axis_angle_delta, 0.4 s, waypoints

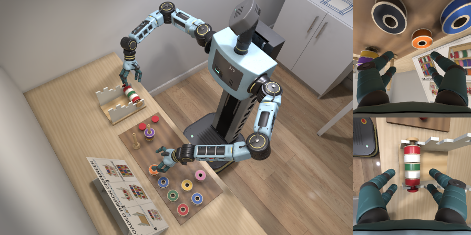R 470 -377 152, 24 33 -91, 97 0 26, 66, tips 19 -41 131, 19 41 131, -19 41 131, -19 -42 131. L 609 109 99, 43 -47 -77, 73 68 0, 72, tips 19 44 131, 19 -45 131, -19 -44 131, -19 44 131. Base. Camera 860 524 1333, -33 -40 -86, -81 59 4

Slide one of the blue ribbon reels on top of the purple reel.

right position: 0.0 0.0 0.0; gripper: 6.7; thumb: 0.0 0.0 0.0; middle: 0.0 0.0 0.0; ring: 0.0 0.0 0.0
left position: 4.0 8.2 -3.0; rotation: -0.06 -0.10 0.99 2.7; gripper: 7.2; thumb: 0.0 0.0 -0.1; index: 0.0 0.0 0.0; middle: 0.0 0.0 0.0; ring: 0.0 0.0 0.0
base: 0.0 0.0 0.0
